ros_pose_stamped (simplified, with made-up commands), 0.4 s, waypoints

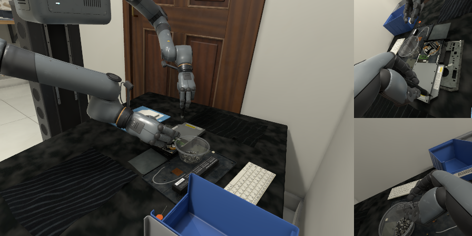R 551 0 627, 30 81 -50, 94 -35 1, 8, tips 17 29 123, 25 63 125, 6 44 75, -13 40 66. L 420 252 613, 3 2 -100, -74 67 0, 8, tips 16 -34 123, 25 -58 124, 6 -59 124, -14 -43 56. Base. Camera 883 -468 960, -50 74 -44, 81 59 7
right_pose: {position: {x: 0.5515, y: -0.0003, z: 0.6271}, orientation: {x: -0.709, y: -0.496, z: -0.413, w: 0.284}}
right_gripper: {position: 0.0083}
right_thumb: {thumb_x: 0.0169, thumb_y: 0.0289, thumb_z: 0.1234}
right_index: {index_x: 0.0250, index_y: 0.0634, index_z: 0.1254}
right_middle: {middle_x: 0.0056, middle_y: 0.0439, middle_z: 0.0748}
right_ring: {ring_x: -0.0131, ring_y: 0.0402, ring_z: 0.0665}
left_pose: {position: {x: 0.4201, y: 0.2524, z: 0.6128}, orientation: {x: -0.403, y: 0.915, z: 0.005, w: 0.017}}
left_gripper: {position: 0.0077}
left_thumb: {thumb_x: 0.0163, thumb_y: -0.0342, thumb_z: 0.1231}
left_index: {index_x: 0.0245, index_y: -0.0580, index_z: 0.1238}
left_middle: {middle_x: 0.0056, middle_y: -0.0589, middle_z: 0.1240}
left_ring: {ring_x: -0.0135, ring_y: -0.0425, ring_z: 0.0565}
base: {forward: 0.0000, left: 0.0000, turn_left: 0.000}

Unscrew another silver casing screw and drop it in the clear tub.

right_pose: {position: {x: 0.5519, y: 0.0001, z: 0.6271}, orientation: {x: -0.706, y: -0.498, z: -0.414, w: 0.288}}
right_thumb: {thumb_x: 0.0162, thumb_y: 0.0296, thumb_z: 0.1241}
right_index: {index_x: 0.0248, index_y: 0.0635, index_z: 0.1254}
right_middle: {middle_x: 0.0056, middle_y: 0.0439, middle_z: 0.0743}
right_ring: {ring_x: -0.0132, ring_y: 0.0402, ring_z: 0.0661}
left_pose: {position: {x: 0.4198, y: 0.2511, z: 0.6119}, orientation: {x: -0.738, y: 0.674, z: 0.018, w: 0.020}}
left_gripper: {position: 0.0000}
left_thumb: {thumb_x: 0.0213, thumb_y: -0.0693, thumb_z: 0.1061}
left_index: {index_x: 0.0225, index_y: -0.0379, index_z: 0.1148}
left_middle: {middle_x: 0.0056, middle_y: -0.0396, middle_z: 0.1133}
left_ring: {ring_x: -0.0134, ring_y: -0.0424, ring_z: 0.0566}
base: {forward: 0.0000, left: 0.0002, turn_left: 0.000}
